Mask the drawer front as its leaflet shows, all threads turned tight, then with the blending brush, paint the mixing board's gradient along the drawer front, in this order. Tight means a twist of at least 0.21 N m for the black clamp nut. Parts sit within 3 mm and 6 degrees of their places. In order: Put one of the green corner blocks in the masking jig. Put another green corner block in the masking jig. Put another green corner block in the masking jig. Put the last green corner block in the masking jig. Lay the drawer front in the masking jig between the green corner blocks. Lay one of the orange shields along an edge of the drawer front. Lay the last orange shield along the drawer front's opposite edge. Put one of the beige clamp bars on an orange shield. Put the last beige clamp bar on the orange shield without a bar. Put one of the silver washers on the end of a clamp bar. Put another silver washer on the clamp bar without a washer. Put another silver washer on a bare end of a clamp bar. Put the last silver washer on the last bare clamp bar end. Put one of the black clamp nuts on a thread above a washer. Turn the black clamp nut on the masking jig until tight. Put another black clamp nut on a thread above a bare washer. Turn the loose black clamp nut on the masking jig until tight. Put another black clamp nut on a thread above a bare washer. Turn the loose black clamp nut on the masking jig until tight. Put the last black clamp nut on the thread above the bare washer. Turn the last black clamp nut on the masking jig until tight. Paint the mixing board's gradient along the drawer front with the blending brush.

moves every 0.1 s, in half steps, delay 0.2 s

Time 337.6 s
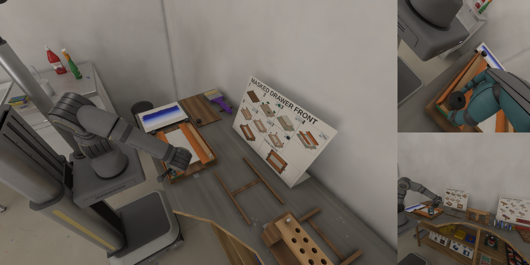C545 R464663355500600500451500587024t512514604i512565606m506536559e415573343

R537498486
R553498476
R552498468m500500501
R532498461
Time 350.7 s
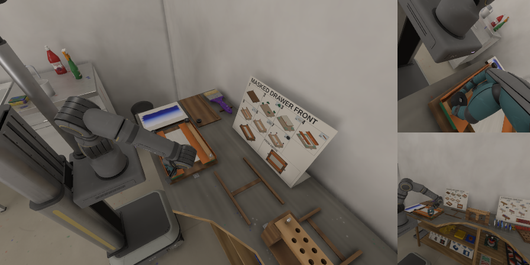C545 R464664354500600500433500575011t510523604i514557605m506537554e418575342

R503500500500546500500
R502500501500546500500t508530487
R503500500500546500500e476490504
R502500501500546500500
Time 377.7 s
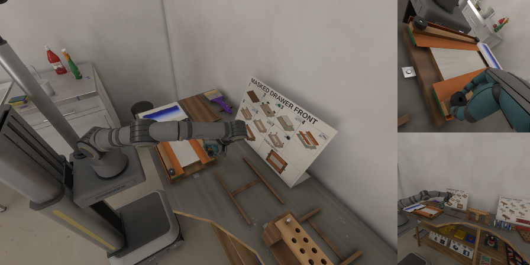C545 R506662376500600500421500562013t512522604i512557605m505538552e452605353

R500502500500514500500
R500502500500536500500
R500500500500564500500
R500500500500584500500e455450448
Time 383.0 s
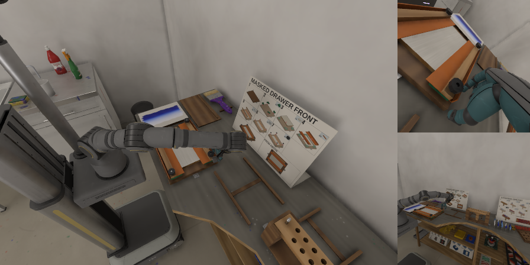C545 R513662372499600500459499591025t513514605i513568605m505536562e449603347

R442500470i501496500
R434500490i501498500
R445500514i500504500
R476502532i500506501
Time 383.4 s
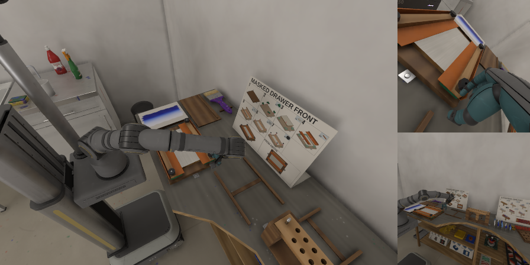C545 R509662366500600500460500592020t513514604i512558605m505536562e447601344

R510500542i500505500
R540500540i500505500
R560498534i499506500
R566498518i498506500
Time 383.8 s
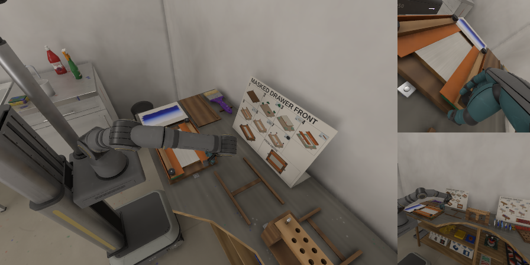C545 R505663370499600500459500591021t513514605i515560605m505536562e443596343

R556502492i497497500
R522502469i498494500
R490500458i498495500
R463500460i499495500
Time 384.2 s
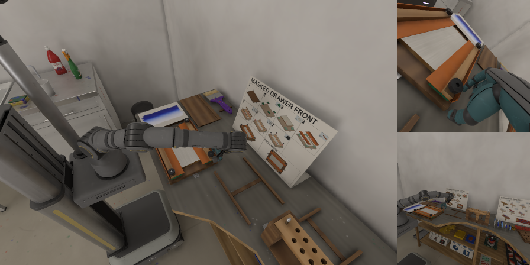C545 R513663372499600500459499591026t513514605i513569605m505536562e449603347

R443500472i500496500
R433500487i501495500
R439500512500496500500i500503500
R475500534i500506501
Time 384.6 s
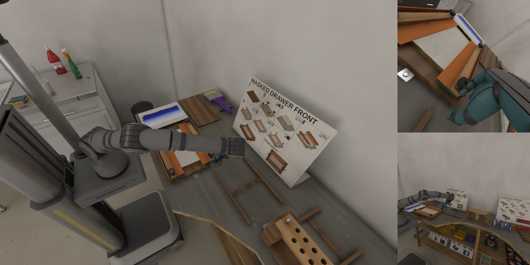C545 R510663366500600500461500592021t513514605i512558605m505536562e447601344

R510500542i500505501
R540500540i500505501
R560500534i499507500
R564500529i496508500
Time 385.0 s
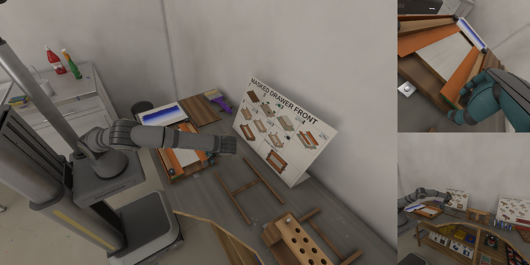C545 R505663369500600500459500591021t513514605i515559605m505536562e443596343

hold
Ri497494500
R507498501i500496500
hold
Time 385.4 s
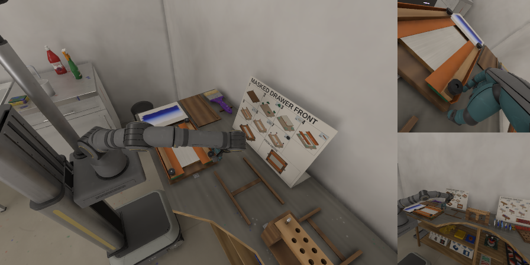C545 R513663373500600500459500591025t513514605i512568606m505536562e449603347

hold
hold
R501500498
R504500488
R507500475
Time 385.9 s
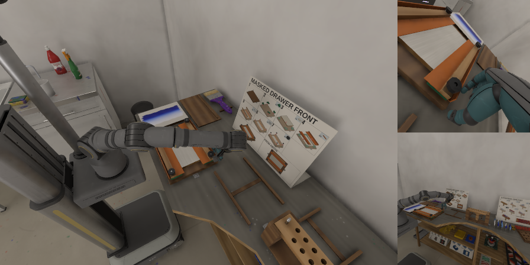C545 R513663373500600500459500591024t513514604i512565606m505536562e450604348

R493500464
R476498457
R452498464
R437500477
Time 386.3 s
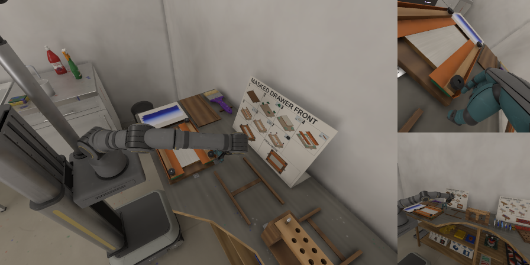C545 R514663370500600500459500591024t513514604i512565606m505536562e450605347

R436500499i501503500
R454500525i501506500
R491500539i501506500
R523500542i500504500
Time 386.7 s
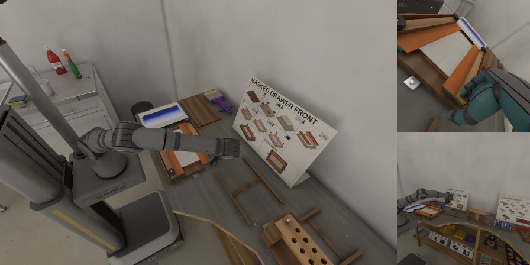C545 R506663366500600500460500591022t513514605i513562605m505536562e444598342

R548500536
R562500525i499503501
R560500502
R541502479i499493500
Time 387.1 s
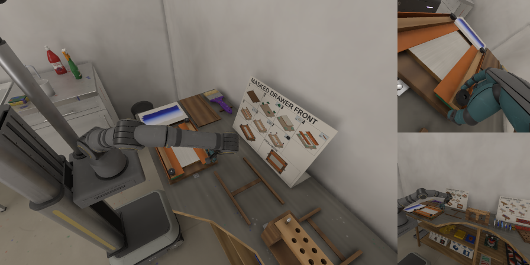C545 R508662372500600500459500591027t513514605i515571605m505536562e445597344

R506500464i499493500
R479500457i499494499
R454498462i499495499
R438500475i501496500
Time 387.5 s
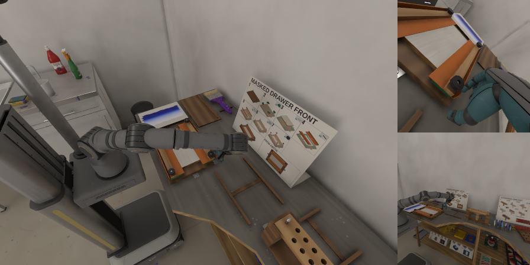C545 R513663370500600500459500591025t513514604i512567606m505536562e450605347

R434500498i501501500
R455500523e469462488
R491500539i500504501e496490502
R523500542i500504501
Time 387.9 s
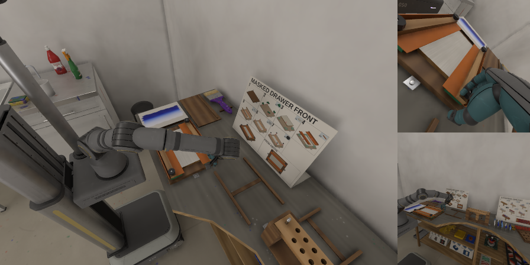C545 R506663366500600500460500591022t513514605i513561605m505536562e444598342

R548500536
R565500528i498505500
R565502506i498500500
R544502481i498493499
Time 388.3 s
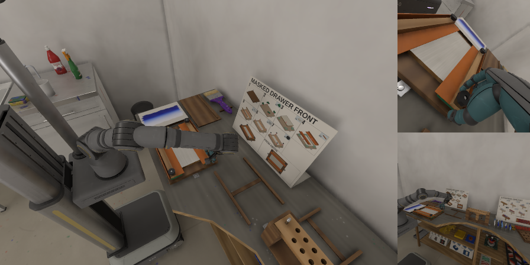C545 R507662372500600500458500591026t513514605i515570606m505536562e445598343

R508500462i499493499
R477498458
R452500464
R439500476
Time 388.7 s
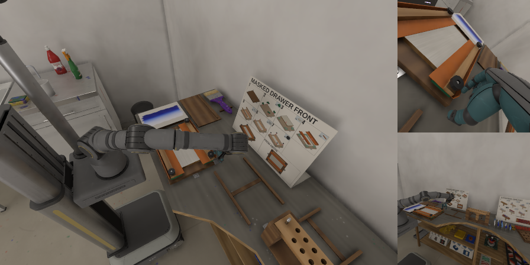C545 R514663370500600500459500591024t513514604i512565605m505536562e450605347

R438500501i501503501
R455500523i500506502
R490500538i500506501
R521500541
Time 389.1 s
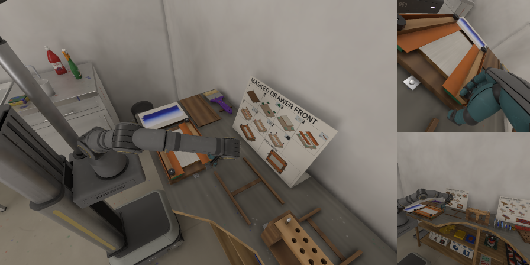C545 R506663367500600500460500591022t513514605i513561605m505536562e444598342

R548500536i500504500
R560500531i498504500
R544500531
R507502529i498493500
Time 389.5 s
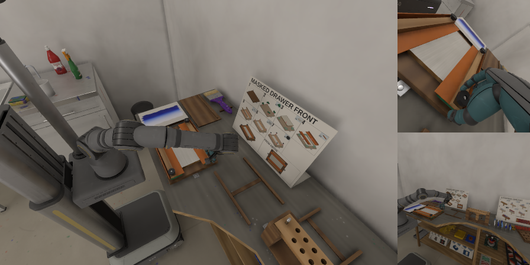C545 R507662372500600500458500591027t513514605i515571606m505536562e445597343

R463500511i499494500
R439498489i500497500
R459498474
R497500475
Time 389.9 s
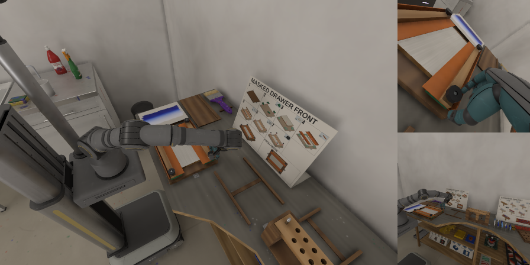C545 R509663375500600500459500591024t513514604i512565606m505536562e447600346

R539500490
R559500504
R542500521
R508500528i500492499
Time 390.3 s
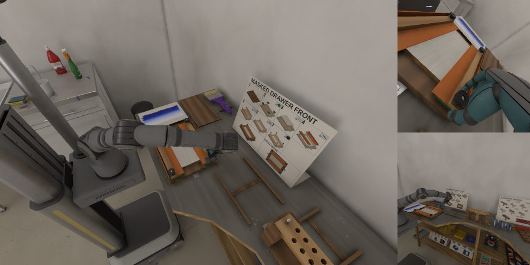C545 R507662373500600500459500591027t513514604i513570606m505536562e445597344

R464500512i501492499
R439500489i500498500
R461500476i500501500
R496500476
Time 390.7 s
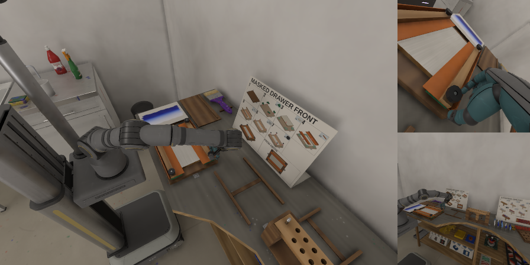C545 R509663375500600500459500591023t513514604i513563605m505536562e447600346

R539500490
R559500504500498500500
R545500521500490500500
R514500530498476499500i499492500
